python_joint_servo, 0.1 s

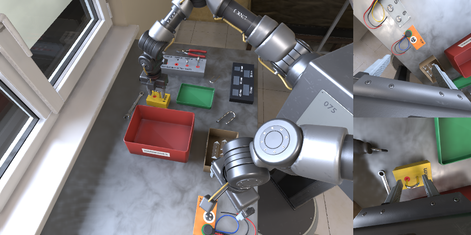R joints -44 122 10 98 -48 17 74, 437 -575 62, 0 0 -100, -73 69 0, 52. L joints 144 -9 -132 100 -29 45 -156, 457 -17 258, 0 0 -100, 0 -100 0, 110. Torso joints 651. Camera 623 72 846, -22 -51 -83, -90 44 -4
right.servo_j([-0.776, 2.138, 0.168, 1.710, -0.840, 0.300, 1.289])
right.gripper.move(0.052)
left.servo_j([2.517, -0.164, -2.301, 1.746, -0.509, 0.779, -2.722])
left.gripper.move(0.110)
torso.move(0.651)

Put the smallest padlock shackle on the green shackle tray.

right.servo_j([-0.730, 2.143, 0.157, 1.722, -0.868, 0.317, 1.288])
left.servo_j([2.518, -0.163, -2.301, 1.748, -0.509, 0.777, -2.721])
